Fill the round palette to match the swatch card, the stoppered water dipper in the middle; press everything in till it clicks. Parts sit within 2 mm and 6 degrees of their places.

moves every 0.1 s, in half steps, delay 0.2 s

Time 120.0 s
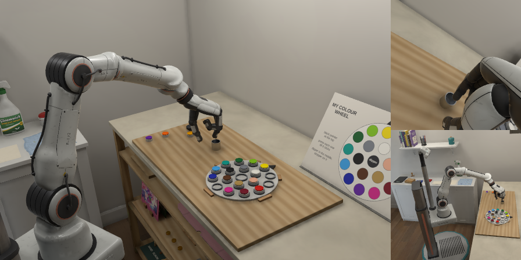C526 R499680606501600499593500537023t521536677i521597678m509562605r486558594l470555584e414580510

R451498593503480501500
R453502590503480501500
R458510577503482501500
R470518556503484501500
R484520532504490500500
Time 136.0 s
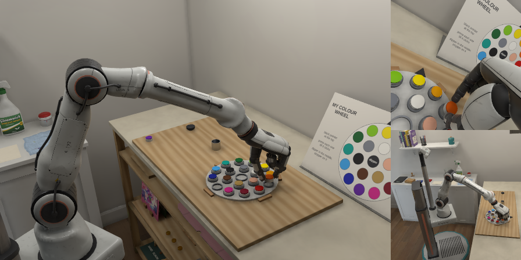C526 R551685532500600500597500525012t522543676i522590678m510563589r485560580l469559573e428581491

hold
R497498499
R496498500
hold
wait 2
R497508499t502514496i502486496
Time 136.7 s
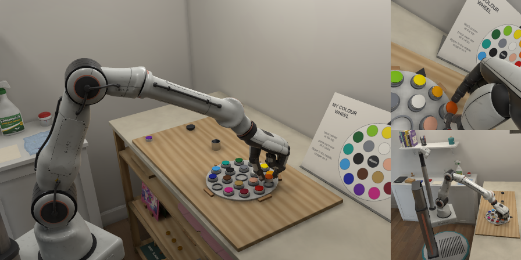C526 R550685532500600500597500525012t522543676i522590678m510563589r485560580l469559573e428580491

R497518499t502520494i502480494
R497520499t502520494i503480494
R499516498r500501499
R497518499
R496520500t502520494
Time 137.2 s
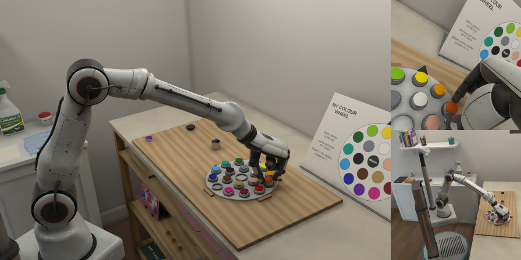C526 R550689532500600500597500525011t522544676i522589677m510563589r486561580l469559572e429581492

R495524498
R495530498
R496530500
hold
hold
